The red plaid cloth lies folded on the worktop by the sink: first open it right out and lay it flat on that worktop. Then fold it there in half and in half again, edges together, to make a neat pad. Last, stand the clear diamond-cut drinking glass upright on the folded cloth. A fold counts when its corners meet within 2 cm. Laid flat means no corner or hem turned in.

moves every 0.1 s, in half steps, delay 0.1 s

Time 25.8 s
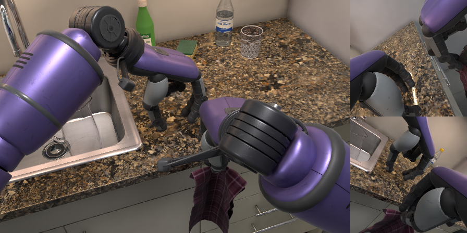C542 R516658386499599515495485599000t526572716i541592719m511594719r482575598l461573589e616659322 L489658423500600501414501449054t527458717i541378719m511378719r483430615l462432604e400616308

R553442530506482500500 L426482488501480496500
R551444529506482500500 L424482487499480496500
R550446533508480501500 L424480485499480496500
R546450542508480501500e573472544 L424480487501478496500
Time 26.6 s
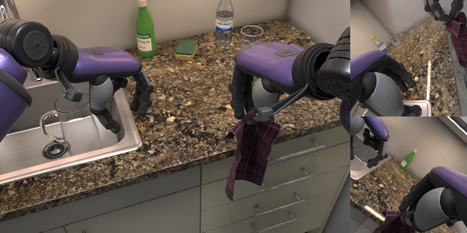C542 R534638404493597521464478591000t526572716i541592719m511594719r482575598l461573589e644650338 L458651419506600507434509426054t527458717i541378719m511378719r483430615l462432604e379618287

R499506574503486503500e530482517 L458492498499488502500
R493512572502486505500 L464494500499490502500
R487514572504484506500 L464494500499490502500
R482518568506482506500 L468494501497490501500
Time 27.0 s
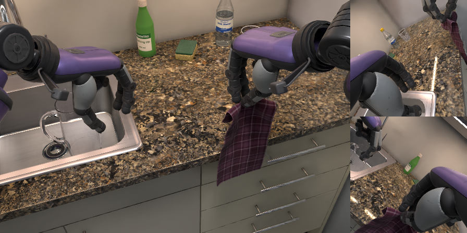C542 R534639420490598519452478585000t526572716i541592719m511594719r482575598l461573589e651645343 L449650419506600508442510419054t527458717i541378719m511378719r483430615l462432604e375616282

R478524566508480507500 L473496503499490502500
R471528562509478510500 L476496506499492502500
R467530556510476512500 L478496507499492502500
R463534550510476514500 L481496510500494500500
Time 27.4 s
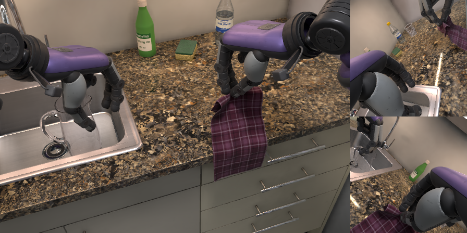C542 R528644435486597519439476575000t526572716i541592719m511594719r482575598l461573589e654641346 L443649420505600507447509415054t527458717i541378719m511378719r483430615l462432604e374616281

R459536547512476515500 L483498511500494500500
R456534546512476515500 L485498512500494500500
R453534542510476514500 L485498512501494503500
R449532535510478514500 L488498510501496503500
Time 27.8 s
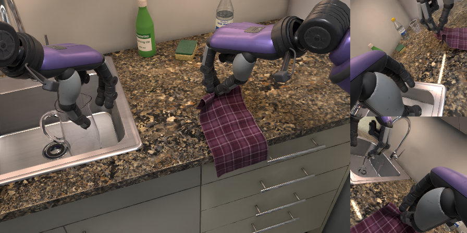C542 R519651446476595519426469560000t526572716i541592719m511594719r482575598l461573589e655638349 L439649423505600507452508413054t527458717i541378719m511378719r483430615l462432604e374615282

R447530530510482514500 L490498511502496501500
R445526523510484514500 L491498512500496500500
R443526515508486514500 L492498510500496500500
R440524512508488514500 L492500510502496501500
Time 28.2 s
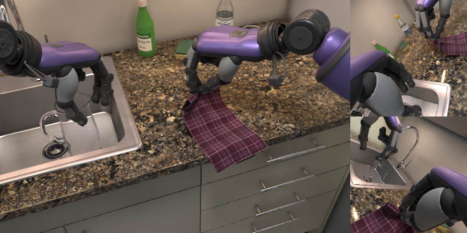C542 R507656453466592518420462546000t526572716i541592719m510594719r482575598l461573589e650635352 L436649426504600507455508411054t527458717i541378719m511378719r483430615l462432604e374615283

R441522510508488514500 L492500510502496501500
R438520507508488514500e446488514 L494500511
R440522508506490513500e443482515 L493500512500498500500
R440520508507490511500e432484511 L493502512500496500500
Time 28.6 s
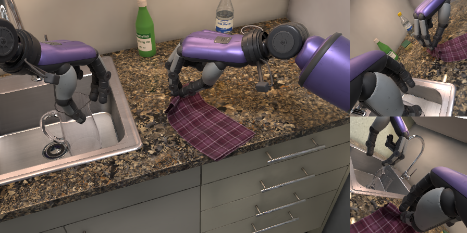C542 R494661456457589518418454535000t526572716i541592719m510594719r482575598l461573589e642633355 L434649429504600507457508410054t527458717i541378719m511378719r483430615l462432604e375614284

R443518505507490511500e425490507 L492500510502496501500
R462514499504494508500
R486506497
hold
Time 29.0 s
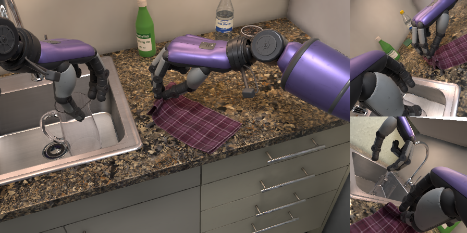C542 R482664458450585516419448527000t526572716i541592719m510594719r482575598l461573589e633631356 L433650431504600507458508409054t527458717i541378719m511378719r483430615l462432604e376614286

hold
hold
hold
R499500496 L498500499
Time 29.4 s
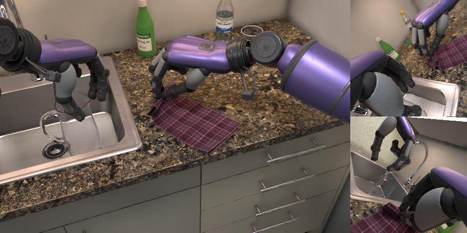C542 R482664458450585517420447527000t526572716i541592719m510594719r482575598l461573589e633632356 L433650431504600508458509409054t527458717i541378719m511378719r483430615l462432604e376614285

R499500496
L498498499
hold
L501498498
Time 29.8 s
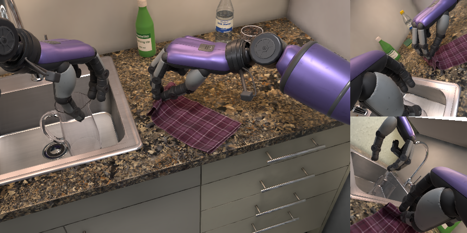C542 R481665458450585517420447527000t526572716i541592719m510594719r482575598l461573589e633632356 L433650431504600508458509409054t527458717i541378719m511378719r483430615l462432604e376614285

hold
R504500495500504500500
R510510491501512503500
R514518486502516505500
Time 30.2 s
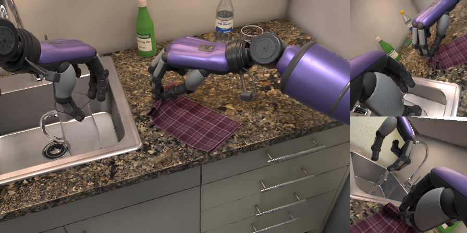C542 R482665458450585517420447528000t526572716i541592719m510594719r482575598l461573589e633633355 L433650432504600508458509409054t527458717i541378719m511378719r483430615l462432604e376614286

R515520482502518505500
R512518483503518503500
R510520484502518501500
R507516486500514500500
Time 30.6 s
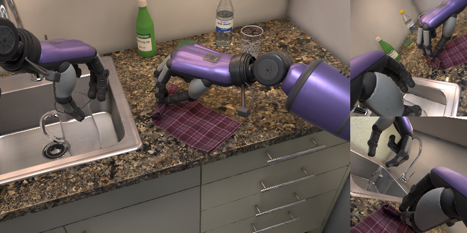C542 R485669456450583525426444538000t526572716i541592719m510594719r482575598l461573589e638641348 L433650432504600508458509409054t527458717i541378719m511378719r483430615l462432604e376614286

hold
hold
hold
R499498496501500498500
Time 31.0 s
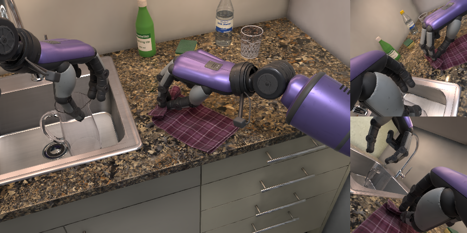C542 R486671455452583528429444542000t526572716i541592719m510594719r482575598l461573589e637646343 L433650432504600508458509409054t527458717i541378719m511378719r483430615l462432604e376614286

hold
hold
hold
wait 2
R501496496
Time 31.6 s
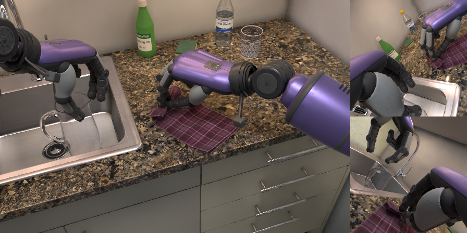C542 R486671455452583528428444542000t526572716i541592719m510594719r482575598l461573589e637646343 L433650431504600508458509409054t527458717i541378719m511378719r483430615l462432604e376614285

hold
hold
hold
R494496498499500497500t502512496i499495498m500494497r500500501l501499501
R491496501498502495500t501500499i500504500m500503499r500500505l502497506
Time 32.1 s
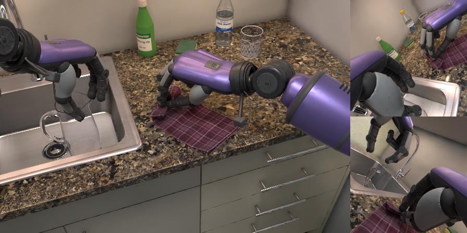C542 R486671456452583528428445542000t526572716i541592719m511594719r482575598l461573589e637646343 L433650431504600508458509409054t527458717i541378719m511378719r483430615l462432604e376614286

R488494504496504494500t500486501i500515501m500513500r501494509l502495508
R488496504496504492500t500480502i499513500m500517501r500496514l501497512
R485496505496504492500i500514501r500498510
R483496506496506492500i501507500r500501506
